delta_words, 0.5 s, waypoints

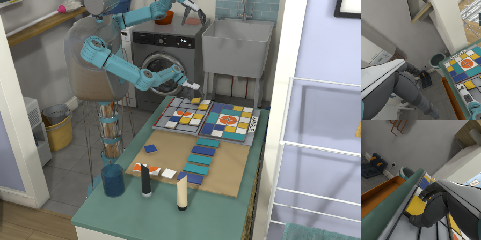R 87 1038 1937, 18 98 -5, 94 -19 -30, 48, tips 15 14 124, 21 77 126, 4 78 125. L 66 587 2003, 0 100 0, -100 0 4, 96, tips 15 12 123, 21 -106 124, 4 -106 125. Base. Camera 1084, -1 52 85, 100 1 0

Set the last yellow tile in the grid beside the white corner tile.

R right 1 up 1 near 1 tipleft 1 open 5t500498500i500503500m500503500 L right 0 B500500500
